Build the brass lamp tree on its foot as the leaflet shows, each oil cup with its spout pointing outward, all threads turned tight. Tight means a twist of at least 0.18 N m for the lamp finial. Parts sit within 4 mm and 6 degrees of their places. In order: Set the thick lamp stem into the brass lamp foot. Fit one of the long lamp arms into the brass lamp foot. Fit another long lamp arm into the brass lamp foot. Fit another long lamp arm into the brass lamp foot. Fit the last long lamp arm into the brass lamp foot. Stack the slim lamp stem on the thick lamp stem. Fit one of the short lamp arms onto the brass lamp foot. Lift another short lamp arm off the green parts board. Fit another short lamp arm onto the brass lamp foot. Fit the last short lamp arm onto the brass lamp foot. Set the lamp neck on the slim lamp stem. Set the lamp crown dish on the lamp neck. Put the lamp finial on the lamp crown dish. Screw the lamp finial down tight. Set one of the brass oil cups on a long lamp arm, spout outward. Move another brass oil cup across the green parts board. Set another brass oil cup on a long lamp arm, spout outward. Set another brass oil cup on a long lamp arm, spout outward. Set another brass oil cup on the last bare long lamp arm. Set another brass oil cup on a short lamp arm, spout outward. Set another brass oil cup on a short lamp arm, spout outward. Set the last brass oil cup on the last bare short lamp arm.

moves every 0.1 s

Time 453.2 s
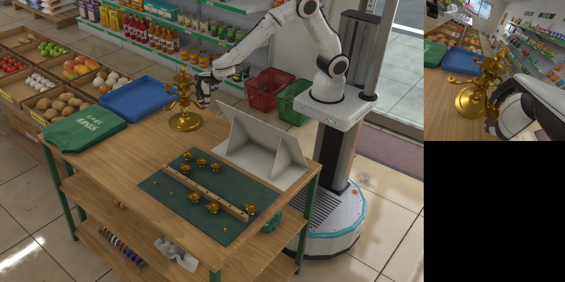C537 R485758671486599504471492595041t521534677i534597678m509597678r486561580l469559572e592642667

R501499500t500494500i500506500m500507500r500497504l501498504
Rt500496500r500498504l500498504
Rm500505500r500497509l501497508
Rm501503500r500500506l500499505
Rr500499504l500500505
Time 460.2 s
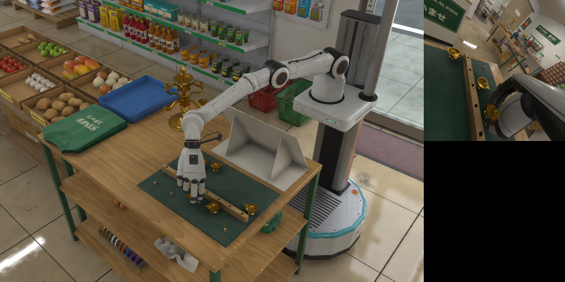C537 R478793547488599496509497400036t521538677i534595678m509596677r486557586l470557578e562705636

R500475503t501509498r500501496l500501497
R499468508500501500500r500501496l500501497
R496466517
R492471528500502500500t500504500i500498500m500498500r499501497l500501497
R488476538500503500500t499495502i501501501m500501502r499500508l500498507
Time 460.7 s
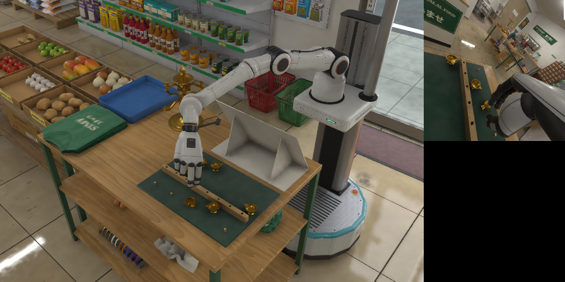C537 R474778556487599496506497400022t522547675i533589677m509592677r486558581l469558574e563692640

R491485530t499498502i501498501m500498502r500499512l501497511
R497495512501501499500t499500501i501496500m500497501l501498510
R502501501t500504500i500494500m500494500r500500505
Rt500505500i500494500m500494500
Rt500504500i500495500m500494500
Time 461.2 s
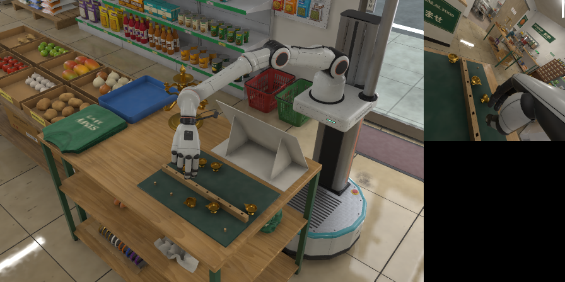C537 R473776562488599497504498400015t522548677i534583678m509586678r486557594l470556585e563687644

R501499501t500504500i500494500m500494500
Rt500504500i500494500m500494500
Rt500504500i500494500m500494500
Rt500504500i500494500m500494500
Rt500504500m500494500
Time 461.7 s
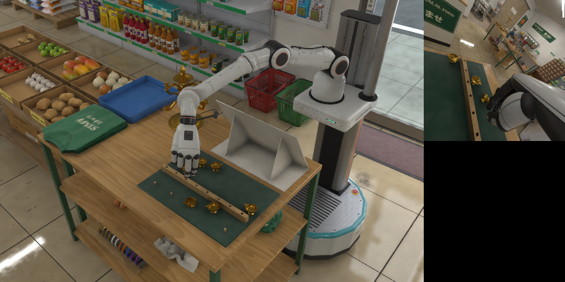C537 R473776562488599497504498400000t522554677i534574679m509577679r486557594l470556585e563687644

Rt499501501i500502501m500495499
Rt499485503i501522504m499490491
Rt500464504i499541505m498480464
Rt500445501i491559500m499485441
Rt501452498i488549495m501496445
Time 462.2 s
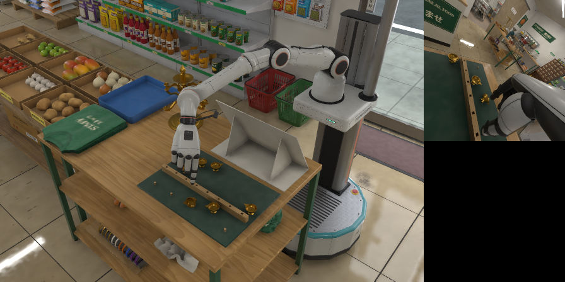C537 R473776562488599497504498400057t521511681i530625682m507554628r486557594l470556585e563687644

Rt500465495i491532494m502507465
Rt500481495i494515495m501506486
hold
hold
hold
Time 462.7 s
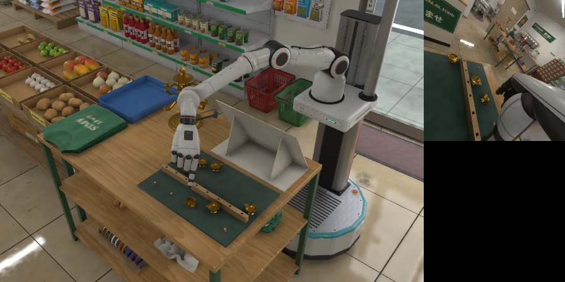C537 R473776562488599497504498400097t521485675i521644678m509562606r486557594l470556585e563687644

hold
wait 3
R502499496499505499500
R503499491499510498500t500509502i500499501
R504499490500516498500t500515502i500493500
R503499492499521497500t500517501i500489500
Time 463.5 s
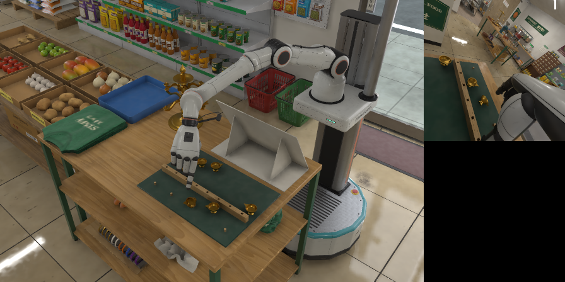C537 R474776559491600498490497401088t521492677i521641678m509562606r486557594l470556585e565684642

R502497493498524497500t500512500i500489500
R502498494498526497500t500511500i500488500
R503499493498527497500t500513500i500488500
R503499494498527498500t500513500i500488500
R502498494498524499500t500511500i500488500
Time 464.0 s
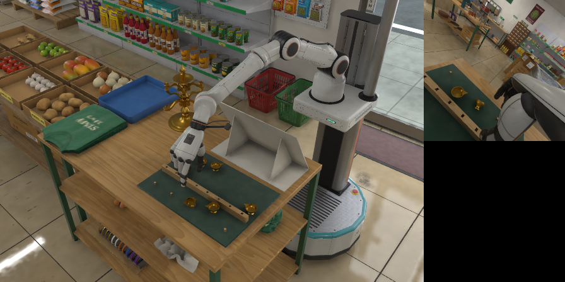C537 R475776555497600497443496418056t522513677i521621678m509562606r486557594l470556585e572674640

R502498495498521499500t500510500i500488500
R502499496498519499500t500501500i500498500m500500499
R502499496498518499500t500505500i500495500m500500496r500500497l500500497
R503499496498518500500t500501500i500498500m501500500r500501500l500499500
R503499496499518500500t500504500m500500501r500500501l500500501
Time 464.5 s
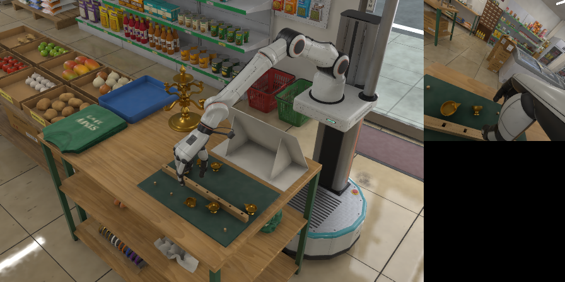C537 R475776552498600493417494444042t522522677i521610678m509562603r486557592l470555583e577671637

R503499496499517500500t500503500i500496500r500500501l500500501
R501499497498518500500t500501500i500499500r500500501
R502500496498518500500
R502500496498520500500
R503501495497523500500i500501500
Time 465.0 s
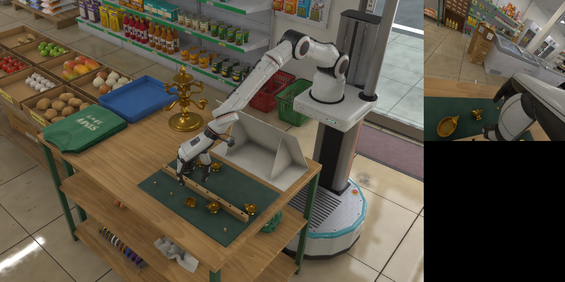C537 R476776549497599488403494476040t522524677i521608678m509562605r486557594l469555584e580671632

R503501494497526501500
R503502494497527501500
R502502494497527502500
R502504495497526502500
R503505495498523502500
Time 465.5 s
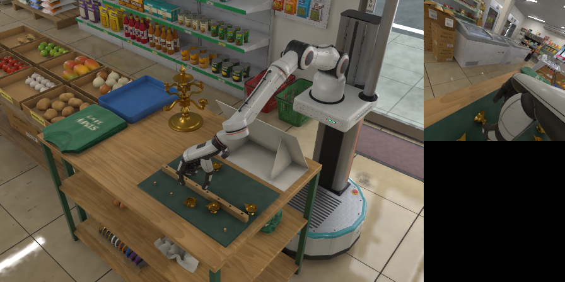C537 R477777545488598484404492525040t522524677i521609678m509562605r486557594l469555584e583679623

R502507496499518501500
R501508497500512501500
R499510498500507501500
R499507499
hold
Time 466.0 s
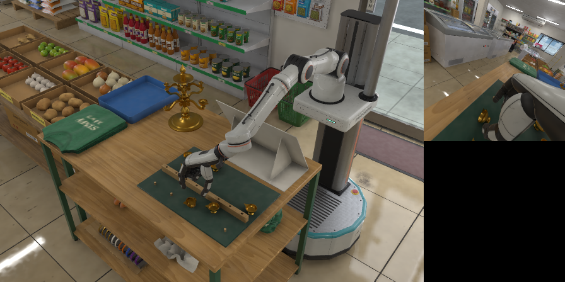C537 R476782543483597485411491545040t522524677i521609678m509562605r486557594l469555584e583691618

hold
hold
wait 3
R500499502
hold
R500499501
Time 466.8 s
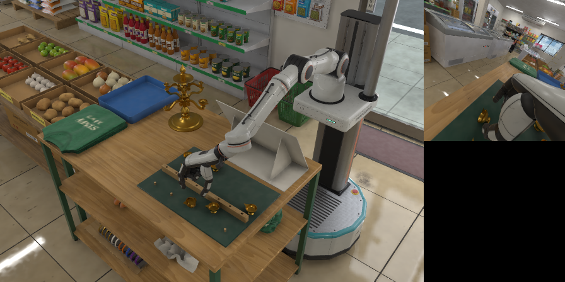C537 R476782543483597485411491544040t522524677i521609678m509562605r486557594l469555584e583690618

hold
hold
R498508499500502499500t500503500i500497500
R496518498500504498500t500505500i500496500m500500499r500500499
R496527497500503498500t500503500i500498500m500500501
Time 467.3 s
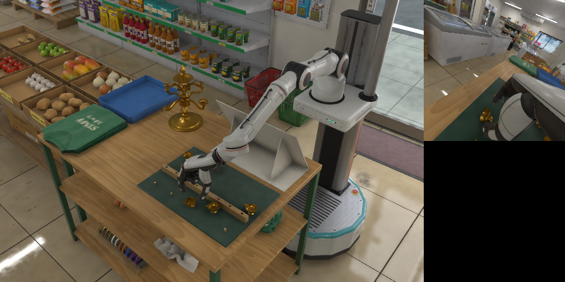C537 R475787542485598486412493548036t522527677i522606678m509562605r486557594l469555584e581697616

R495526497500502499500t500504500i500497500m501500500
R497519498t499500500i500499500m500500501
R498513499t500502500i500497500
R499506500t500505500i500495500
R500502501
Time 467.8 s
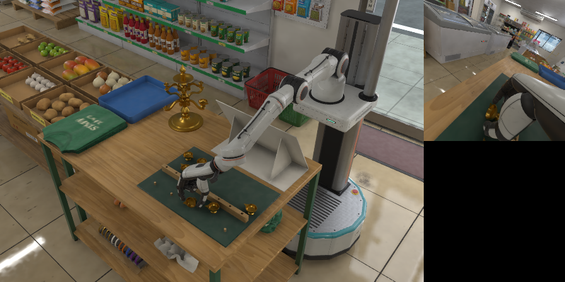C537 R473796541485598487413493549030t521531677i522602678m509562605r486557593l469555584e580712615

Rt500505500i500495500
Rt500504500i500495500
R501499501t500504500i500495500
Rt500504500i500494500
Rt500505500i499498500
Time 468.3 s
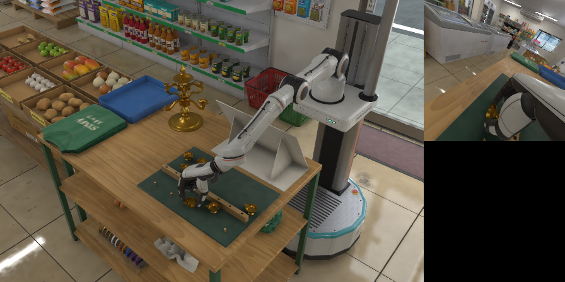C537 R473796541485598487413493549022t522536677i522597679m509562605r486557593l469555584e580712615

Rt500503499i500496499m500500499
Rt500506498i500493498m500500496r500500497l501501497
Rt500508498i501490498m500499495r500500496l501501496
Rm500500495r500500496
Rt501507499i501493499m500500495r500500496l501501496
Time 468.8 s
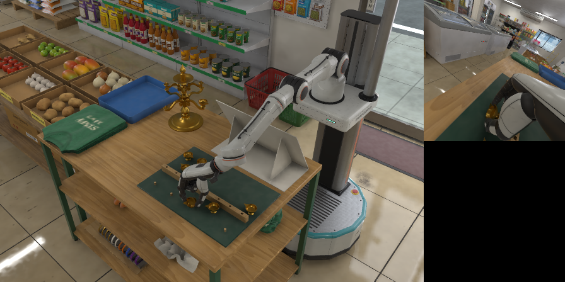C537 R473796541485598487413493549020t521537676i522595678m509562600r486557589l470556580e580712615

Rt500504499i500496499m500500496r500500496
Rm500500496r500501496l500501497
Rm500501497r500501497l500501498
Rt501505499r499502498
hold
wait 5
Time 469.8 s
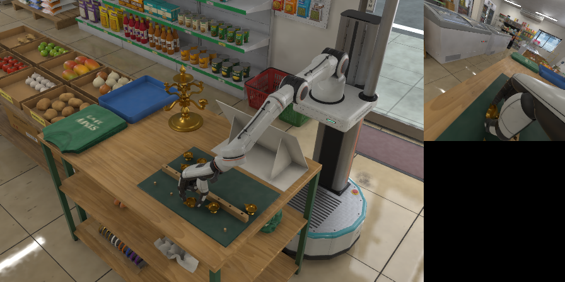C537 R473796541485598487413493549021t521536676i521596678m509563595r486559584l470558576e580712615

hold
hold
R502492502
R503486504
R503481504i501495499
R503482504
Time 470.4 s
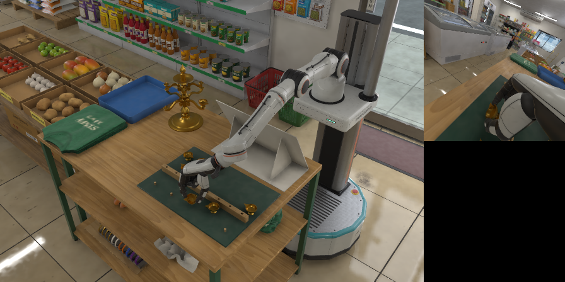C537 R474790542485598486413493549021t521536676i522596678m509563595r486559584l470558576e580705615

R502483504t500506499i501494499
R502485504t500507499m500500498r500501498l500500499
R502491503t500508499i500492498m500501497r500501497l500500498
Rt501509499i501491498m500501496r500501497l500501497
Rt501509498i501490498r500501497
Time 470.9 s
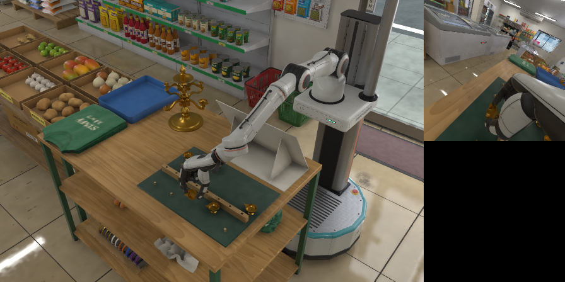C537 R475786542485598486413493549021t521537677i521595678m509564591r486560581l469559574e581699616

Rt501510498m500500498
R501496502r500501498l500500499
R501488502499501500500
R503479501
R508477502498503501500
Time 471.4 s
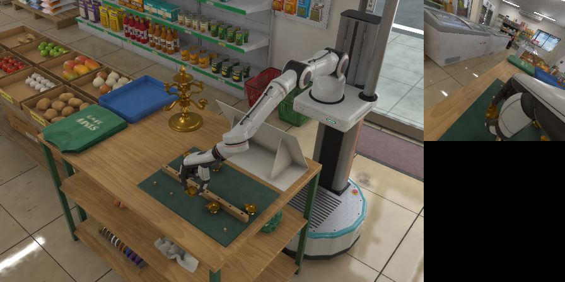C537 R476780542484598485414494550021t521537677i521595678m509563590r486561579l468559573e582696617

R514481503498505501500
R520487504497508502500
R526492504495510503500
R534498504492515505500
R542501505490521507500
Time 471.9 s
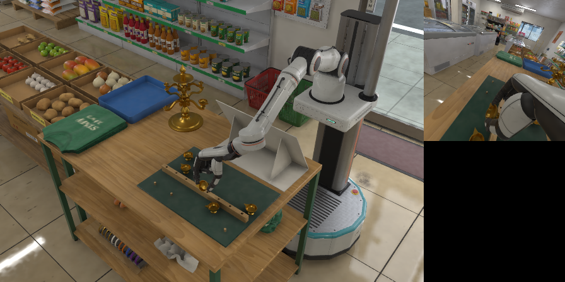C537 R489775543473594478426495567021t521537677i521595678m509563590r486561579l468559573e589681617

R550505505490525509500
R556505504489527511500
R557506504490529513500
R558506503492529514500
R558508502494529515500
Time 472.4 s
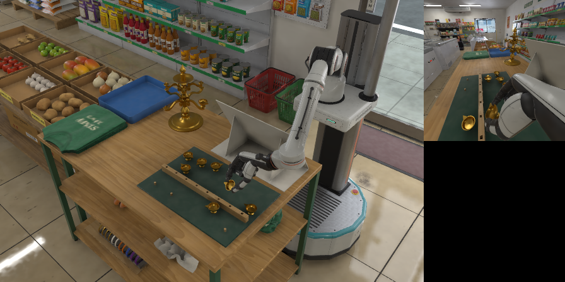C537 R517777545441579482469498595021t521537677i521595678m509563590r486561579l468559573e604678610

R556507501495529515500
R550508501497526514500
R541509500499522513500
R533511501500517510500
R528514501500513507500
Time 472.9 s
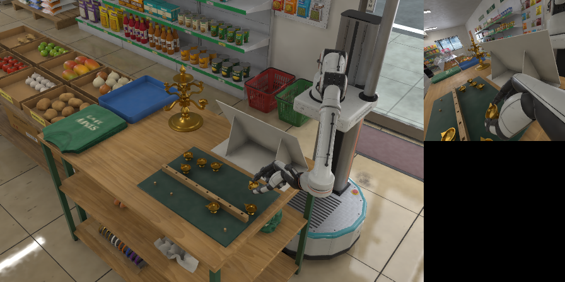C537 R539781546422562508510500600021t521537677i521595678m509563590r486561579l468559573e614699599

R521517502500509505500
R515520502500506504500
R508520501
R504519501500501501500
R501511501
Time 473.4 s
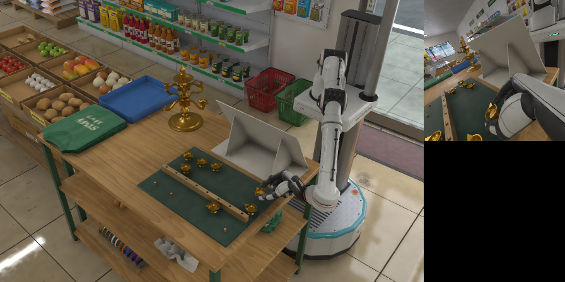C537 R545791546419558514518501598021t521537677i521595678m509563590r486561579l468559573e616716597

hold
hold
R501498502
hold
hold
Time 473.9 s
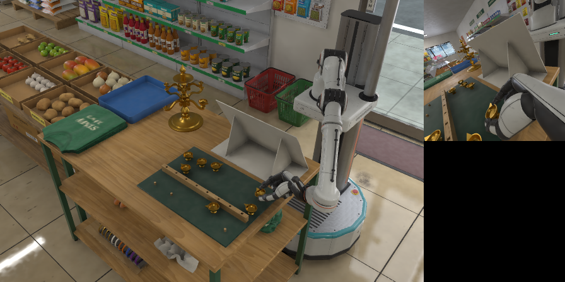C537 R545791546419558514517501598021t521537677i521595678m509563590r486561579l468559573e617717596

R500500501
R500502501500501502500
R501504501500501504500
R501505501
R501504501500500502500
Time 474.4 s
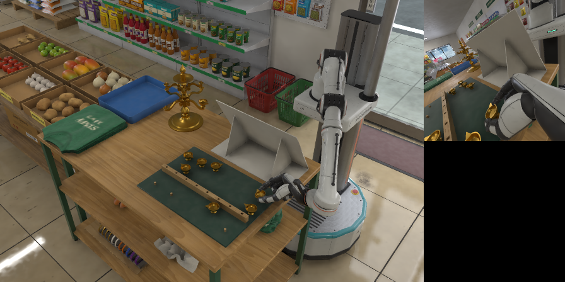C537 R545793546418555515518501598021t521537677i521595678m509563590r486561579l468559573e617722597

R500503501
R500502502
R500500502
hold
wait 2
Rt501505499i501495499
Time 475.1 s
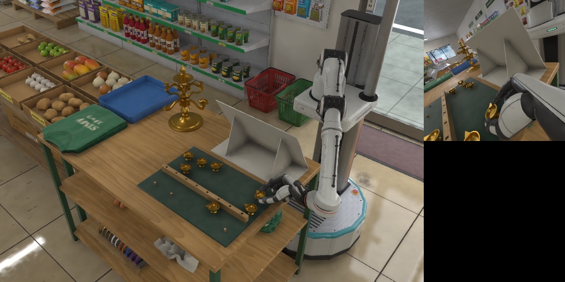C537 R545794546417554515518501598021t521537677i521595678m509563590r486561579l468559573e617725597

Rt500499500i500499500
Ri500501500
Rt500499500i500502500
Rt500498500i500502500
Rt500497500i500503500
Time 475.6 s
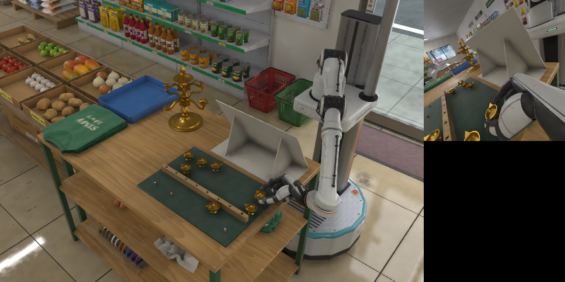C537 R545794546417554515518501598025t521535677i521598678m509563590r486561579l468559573e617725597

Rt500492500i500508500m500499506r500500504l501498503
Rt501491500i500510500m500499508r500498505l501497505
Rm500500508r500497510l501497508
Rm500500508
Rm500499507r500500505l501500504
